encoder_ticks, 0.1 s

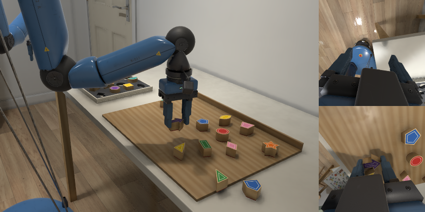R joints 41 0 112 0 -112 -110, 345 -443 73, 0 0 -100, 93 -36 0, 44. L joints 40 2 109 0 -111 20, 355 447 68, 0 0 -100, 87 -50 0, 94. Torso joints 710. Base. Camera -227 -974 462, 63 66 -41, 73 -68 2
2510,2053,3317,2046,776,798,44,2504,2071,3288,2049,786,2278,94,710,0,0,2048

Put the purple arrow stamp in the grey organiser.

2452,2020,3372,2047,754,748,41,2505,2071,3287,2049,786,2277,94,710,0,0,2048
